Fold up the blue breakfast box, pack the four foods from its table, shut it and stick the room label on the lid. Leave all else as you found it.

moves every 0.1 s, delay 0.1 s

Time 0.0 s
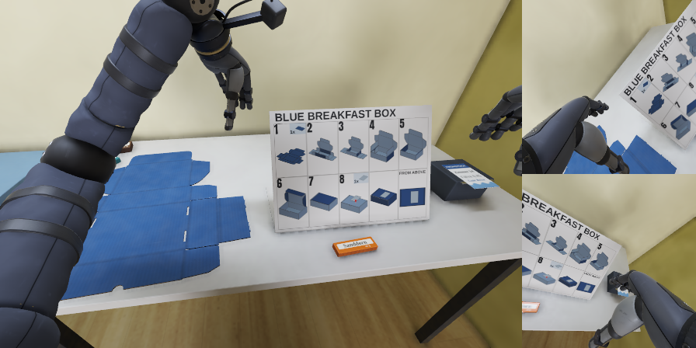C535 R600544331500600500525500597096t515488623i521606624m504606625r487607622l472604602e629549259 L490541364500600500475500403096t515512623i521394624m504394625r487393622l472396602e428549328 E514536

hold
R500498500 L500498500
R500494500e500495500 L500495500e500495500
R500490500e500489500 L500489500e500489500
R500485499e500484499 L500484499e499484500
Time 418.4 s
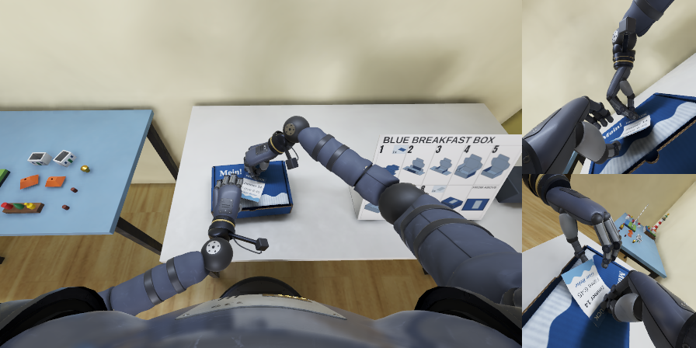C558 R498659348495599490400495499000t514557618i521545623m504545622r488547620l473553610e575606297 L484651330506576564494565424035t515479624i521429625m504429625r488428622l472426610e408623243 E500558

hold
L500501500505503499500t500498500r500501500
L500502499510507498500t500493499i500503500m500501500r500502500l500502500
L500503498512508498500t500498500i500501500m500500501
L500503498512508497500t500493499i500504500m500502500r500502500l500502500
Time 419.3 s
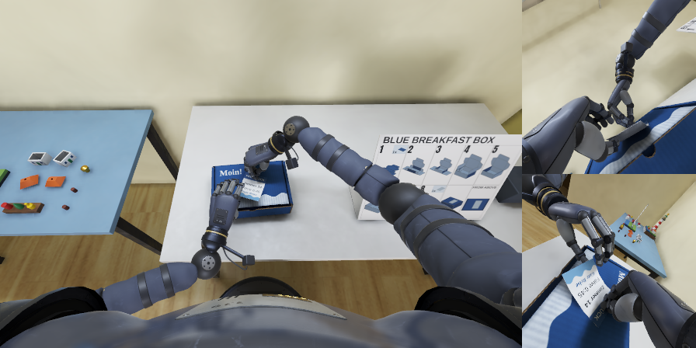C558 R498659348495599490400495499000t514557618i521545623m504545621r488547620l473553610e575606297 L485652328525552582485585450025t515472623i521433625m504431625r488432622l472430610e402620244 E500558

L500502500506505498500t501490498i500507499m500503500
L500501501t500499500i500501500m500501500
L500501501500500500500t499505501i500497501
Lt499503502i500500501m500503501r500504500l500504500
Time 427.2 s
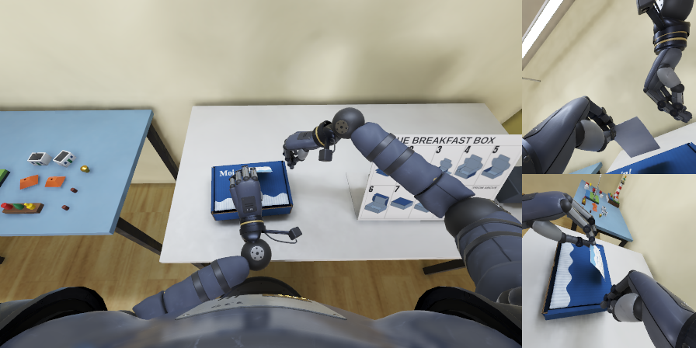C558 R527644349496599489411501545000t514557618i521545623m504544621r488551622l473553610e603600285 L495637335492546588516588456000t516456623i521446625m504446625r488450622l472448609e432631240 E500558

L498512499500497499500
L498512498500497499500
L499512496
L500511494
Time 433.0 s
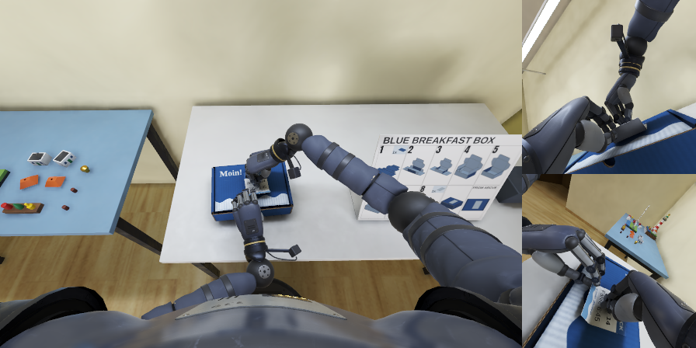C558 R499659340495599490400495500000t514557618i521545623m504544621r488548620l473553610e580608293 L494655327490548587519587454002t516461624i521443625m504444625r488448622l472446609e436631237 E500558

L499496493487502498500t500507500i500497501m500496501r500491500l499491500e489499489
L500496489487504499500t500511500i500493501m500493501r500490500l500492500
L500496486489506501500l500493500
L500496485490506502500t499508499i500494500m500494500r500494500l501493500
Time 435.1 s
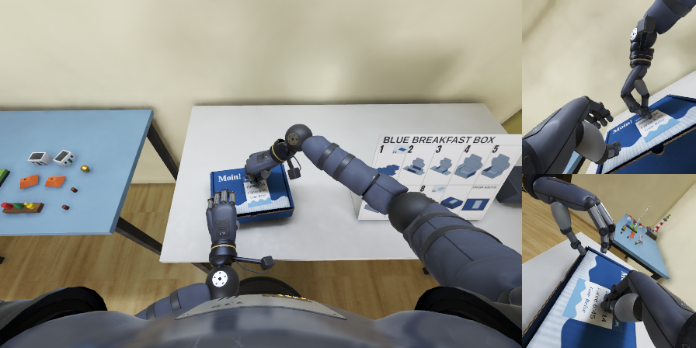C558 R499659340495599490400495499000t514557618i521545623m504544621r488547620l473553610e581608293 L476647318500572570508569428041t515481624i521425626m504425626r487425622l472422609e408622226 E500558

R502504489499496499500 L453487506496504502500t500503500i500497500m500497500r500497500l500497500e450469505
R502503484 L453486506496504502500t500510500i500490500m500490500r500490500l500490500e451464506
R503503483 L453486505496504502500t500503500i500498500m500498500r500497500l500497500e452459508
R504503483 L453487505496504502500t500510500i500491500m500491500r500490500l501492499e454453510
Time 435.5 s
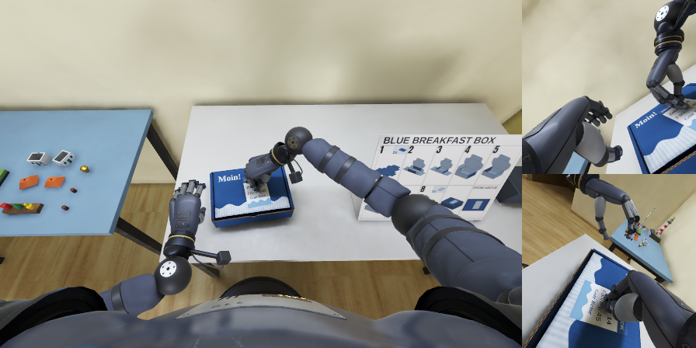C558 R499659334496599490400495496000t514557618i521545623m504544621r488548620l473553610e583609290 L454641320502576565501565424057t515489624i521417626m503417626r487416622l472413609e385606228 E500558

R504503483 L456488505496504502500t500514500i500486500m501486500r500486500l500489496
R503503484 L474492503497502502500
R504503484e510500494 L492497501
R505503483
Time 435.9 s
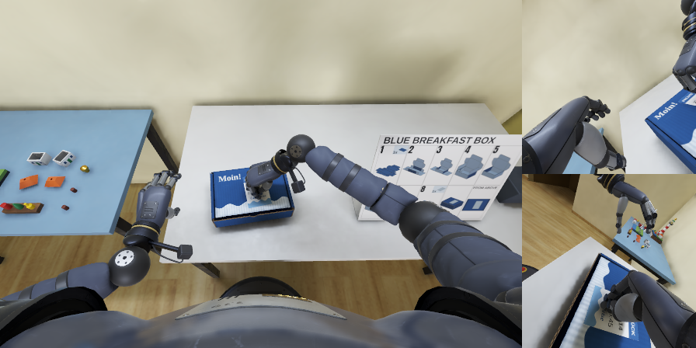C558 R500659327496599490400496495000t514557618i521545623m504544621r488548620l473553610e587609287 L442638321502579561497561421085t515503624i521403626m504403626r487403622l473406607e374591231 E500558

R504502484 L501501500
R502502489
hold
hold
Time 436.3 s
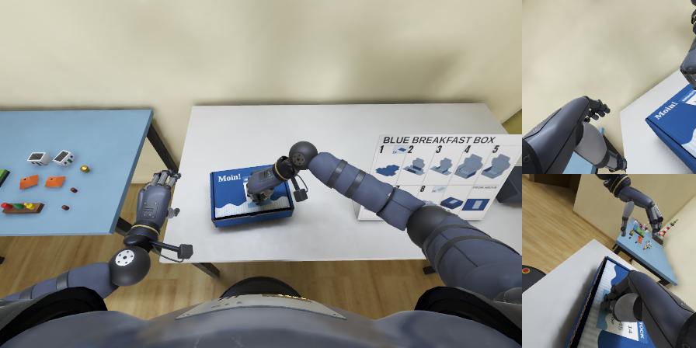C558 R501659324496599490400496496000t514557618i521545623m504544621r488548620l473553610e589610285 L442638321502579561497561421085t515503624i521403626m504403626r487402622l473406607e374592231 E500558

R501502499
L500500500
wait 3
L500500499
hold
hold
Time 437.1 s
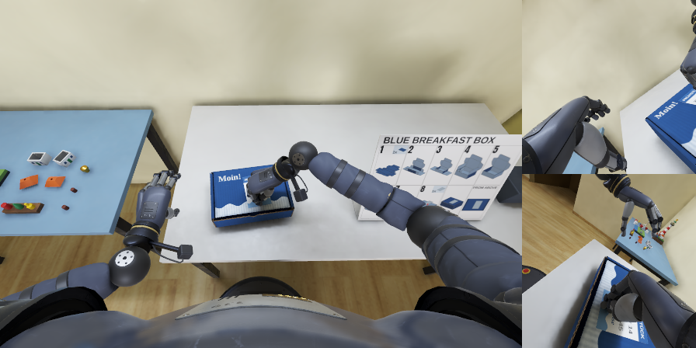C558 R501659324496599490400496496000t514557618i521545623m504544621r488548620l473553610e589610285 L442638321502579561497561421085t515503624i521403626m504403626r487402622l473406607e374592231 E500558

hold
R505487500499502499500t505519488i498486493m500497499r499503501
R510473501499504499500t503505497i499496497m500503501r499505501l499503500
R517469502501508499500t501480505i500513502m499514503r500508500l499508500
R523472501502511499500t501481506i501510502m500511504r500505500l500505500
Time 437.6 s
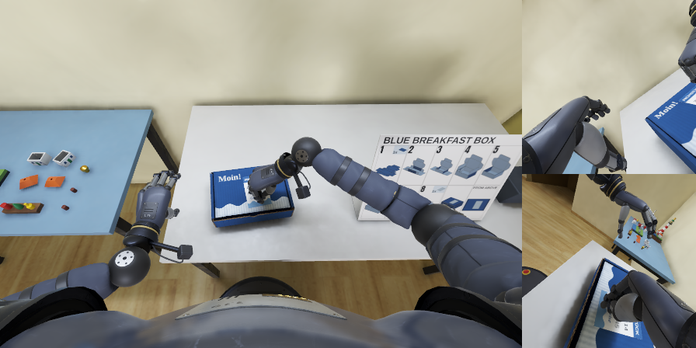C558 R504652324496599490400496500000t514557618i521546623m504545621r487552621l473555609e594607285 L442638321502579561497561421085t515503624i521403626m504403626r487402622l473406607e374592231 E500558

R526475501503512498500t501472507i500517503m499518505r500509500l500510500
R526478501503512498500t501476508i500513504m500513506r500504500l500504500
R525479501503512498500t501468509i501519504m499520506r500510500l500510500
R525479501502512498500t501475509i501514505m499514506r500502500l500501500
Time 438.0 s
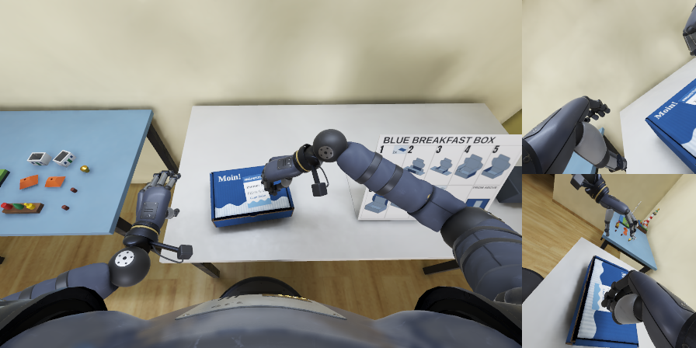C558 R515641325498600495402499518000t514557616i521547621m504546619r487561621l472564610e606602280 L442638321502579561497561421085t515503624i521403626m504403626r487402622l473406607e374592231 E500558

R525480502502512498500t501466509i500522505m500523507r500508500l500508500
R523482501503511499500t501474509i500515505m500514507r500498500l500498500
R517486500502508499500t500465509i501521504m499521507r500506500l500506499
R510491500501504499500t500458510i502529505m499532507r500512500l500513499
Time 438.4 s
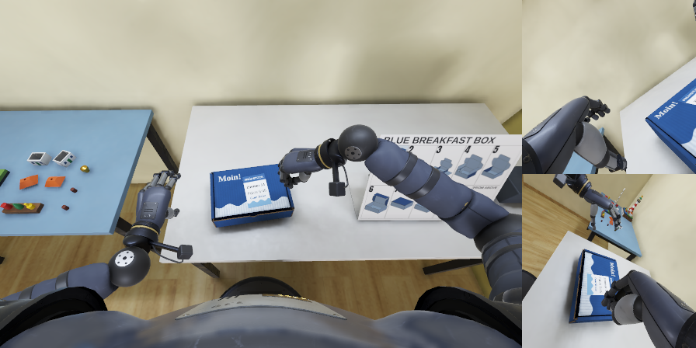C558 R525632325499600500406499535000t515557615i521548621m504548618r487566621l472568610e614597275 L442638321502579561497561421085t515503624i521403626m504403626r487402622l473406607e374592231 E500558

R504496501500502499500t500456510i501537505m499538507r501517501l499521500
Rt498447511i500544506m498543507r500521501l500521497
R500500501500500500500t501461503i498529501m501524502r500518500l501513496
R500500500t501479499m501513500r500513499l501507497
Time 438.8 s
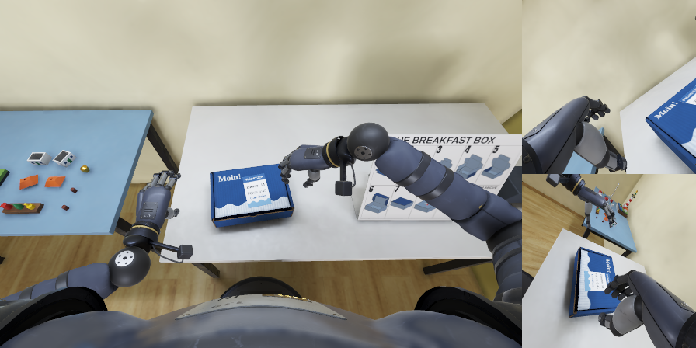C558 R527631326500600499407500538062t514512625i522589626m503588625r488588623l472592608e615596275 L442638321502579561497561421085t515503624i521403626m504403626r487402622l473406607e374592231 E500558

hold
hold
Ri500501500
hold
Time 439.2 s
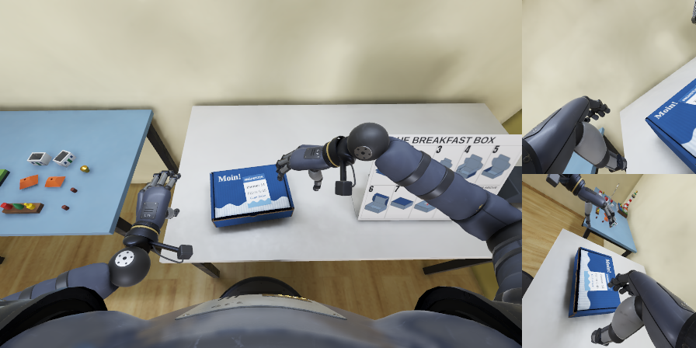C558 R527631326500600500407500538085t515497624i521596626m504597625r488597622l473598606e615596275 L442638321502579561497561421085t515503624i521403626m504403626r487402622l473406607e374592231 E500558

hold
hold
hold
hold
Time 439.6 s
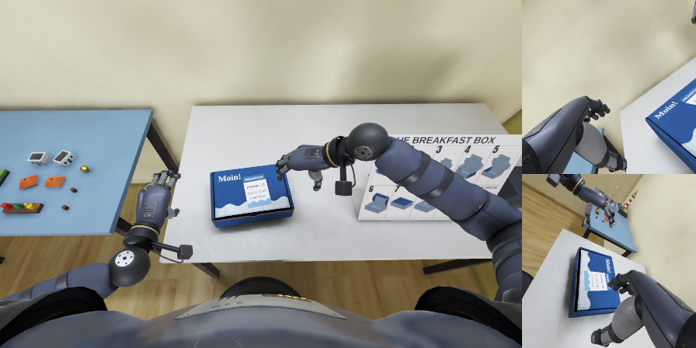C558 R527631326500600500407500538085t515497624i521597626m504597625r488597622l473598606e614596275 L442638321502579561497561421085t515503624i521403626m504403626r487402622l473406607e374592231 E500558

hold
hold
hold
hold
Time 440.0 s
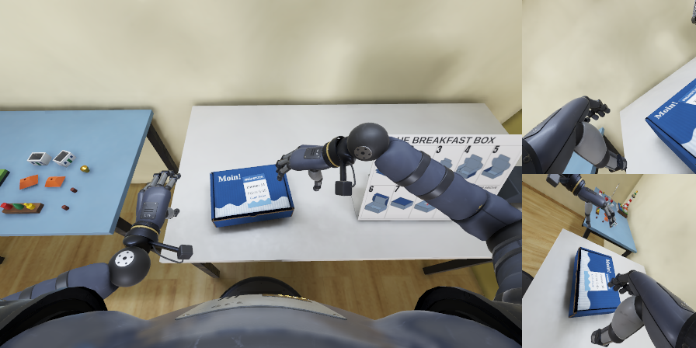C558 R527631326500600500407500538085t515497624i521597626m504597625r488597622l473598606e615596275 L442638321502579561497561421085t515503624i521403626m504403626r487402622l473406607e374592231 E500558

done
